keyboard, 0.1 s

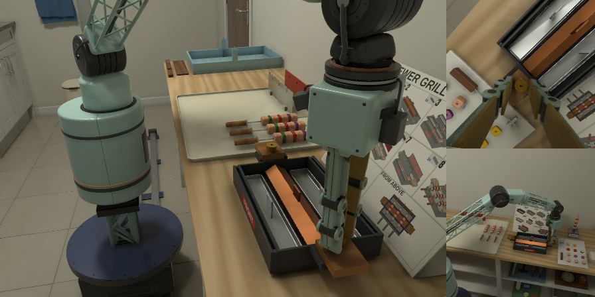R 170 377 453, 0 100 0, 66 0 75, 35. Base. Camera 482, -1 45 89, 100 3 0

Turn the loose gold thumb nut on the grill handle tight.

> q3 z6
